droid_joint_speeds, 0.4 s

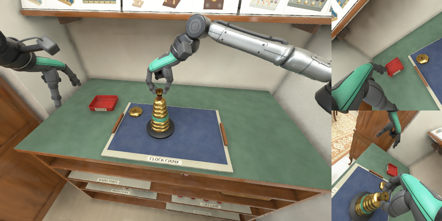R joints 101 33 -83 86 104 -64 -19, 557 -5 221, 0 0 -100, 31 95 0, 20, tips 15 30 124, 24 66 125, 6 64 124, -10 42 56, -22 42 51. L joints 50 50 -14 114 51 -100 26, 538 301 233, 0 1 -100, -100 0 0, 96, tips 15 12 123, 24 -105 124, 6 -106 125, -10 -40 66, -21 -39 60. Torso joints 245. Base. Camera 164 -4 483, 73 -4 -68, -5 -100 1

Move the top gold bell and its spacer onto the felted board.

[0.17, 0.11, -0.04, 0.15, 0.02, -0.01, 0.24, 0.95, 0.000, 0.000, 0.000, 0.000, 0.000, 0.000, 0.000, 0.000, 0.000, 0.000, 0.000, 0.000, 0.000, 0.000, 0.000, 0.24, -0.30, -0.33, 0.01, -0.15, -0.09, 0.10, 0.20, 0.000, -0.033, 0.004, 0.001, 0.042, 0.003, 0.001, 0.034, 0.000, 0.000, 0.000, 0.000, 0.000, 0.000, 0.000, 0.000, 0.000, 0.000, 0.000]
